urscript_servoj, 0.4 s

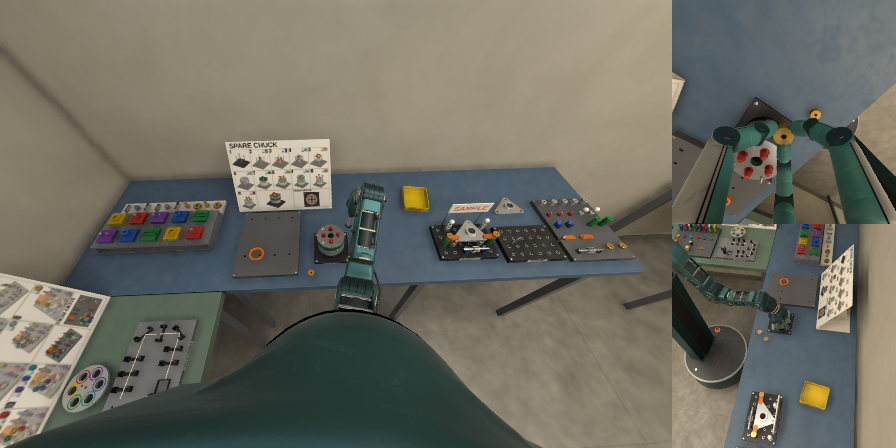R joints 3 29 83 13 -74 160, 601 -2 141, 0 0 -100, -95 -30 0, 19, tips 0 -18 153, 15 9 152, -16 9 152. Torso joints 812. Base. Head 8 54. Camera 102 10 836, 58 8 -81, 14 -99 0
servoj([0.0497, 0.5139, 1.4429, 0.2343, -1.2966, 2.7961])
rq_move(222)
set_thumb([0.000, -0.018, 0.153])
set_index([0.015, 0.009, 0.152])
set_middle([-0.016, 0.009, 0.152])
set_torso([0.812])
set_base([0.000, 0.000, 0.0000])
set_head([0.1392, 0.9508])

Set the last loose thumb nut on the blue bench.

servoj([0.1190, 0.4846, 1.2171, 0.2630, -1.0509, 2.7298])
rq_move(247)
set_thumb([0.000, -0.006, 0.147])
set_index([0.002, 0.001, 0.145])
set_middle([-0.002, 0.001, 0.145])
set_base([0.000, 0.000, 0.0004])
set_head([0.1378, 0.9509])
